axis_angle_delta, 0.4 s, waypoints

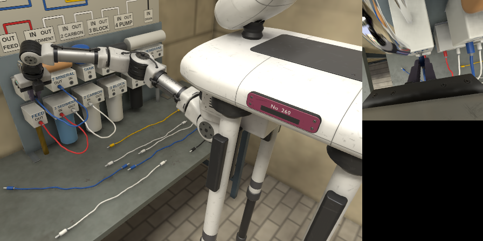R 881 316 336, 44 -1 -90, -2 -100 0, 13. Base. Camera -154 637 855, 54 -63 -55, -74 -67 3

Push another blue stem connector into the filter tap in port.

position: 1.7 0.0 0.0; rotation: 0.18 -0.98 0.08 0.3; gripper: 0.0
base: 0.0 0.0 0.0
